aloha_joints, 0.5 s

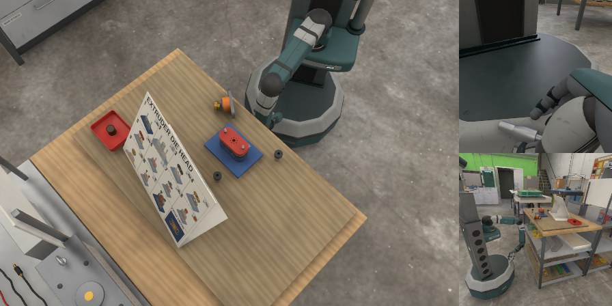R joints 20 92 90 48 -130, 226 -99 274, -50 -31 -81, -53 85 0, 22, tips 15 21 124, 15 72 125, 6 44 74. Torso joints 356. Base. Camera 1273 -66 2137, -38 -9 -92, -27 96 1
[0.353, 1.608, 1.571, 0.832, -2.262, 0.22, 0.015, 0.021, 0.124, 0.015, 0.072, 0.125, 0.006, 0.044, 0.074, 0.356, 0.000, 0.000, 0.000]

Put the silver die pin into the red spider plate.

[0.352, 1.608, 1.571, 0.830, -2.262, 0.13, 0.015, 0.028, 0.124, 0.015, 0.065, 0.125, 0.007, 0.044, 0.074, 0.356, 0.000, 0.000, 0.000]
